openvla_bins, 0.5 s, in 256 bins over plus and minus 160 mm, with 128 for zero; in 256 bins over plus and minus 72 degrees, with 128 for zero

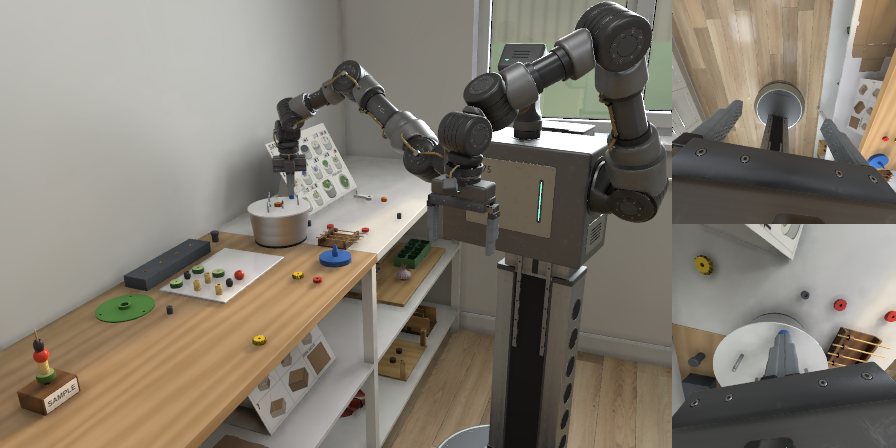R -151 -111 2068, 3 94 35, 100 -5 4, 0. L 239 33 1167, 4 94 35, -77 -19 61, 110. Base. Camera 743, -4 -94 -34

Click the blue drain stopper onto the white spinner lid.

128 130 129 128 128 128 0 128 128 128 128 128 128 255 128 128 128
